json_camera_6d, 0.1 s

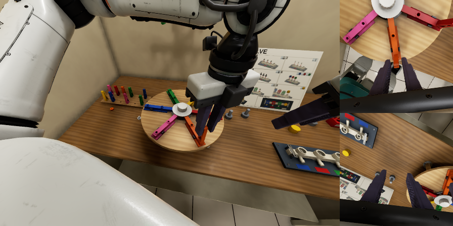R 292 20 272, 8 38 92, -99 16 2, 50. L 100 45 325, 0 69 72, 94 -24 24, 27. Base. Head 28 46. Camera 444, 0 -70 -72
{"right": {"position": [0.292, 0.020, 0.272], "rotation": [0.136, 0.910, -0.391, -0.987, 0.157, 0.021], "gripper": 0.050}, "left": {"position": [0.100, 0.045, 0.325], "rotation": [-0.336, -0.678, 0.654, 0.942, -0.240, 0.235], "gripper": 0.027}, "base": [0.000, 0.000, 0.000], "head": [0.489, 0.801]}

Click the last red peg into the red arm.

{"right": {"position": [0.292, 0.020, 0.272], "rotation": [0.136, 0.910, -0.391, -0.987, 0.157, 0.021], "gripper": 0.050}, "left": {"position": [0.100, 0.032, 0.312], "rotation": [-0.336, -0.677, 0.655, 0.942, -0.240, 0.236], "gripper": 0.027}, "base": [0.000, 0.000, 0.000], "head": [0.489, 0.802]}
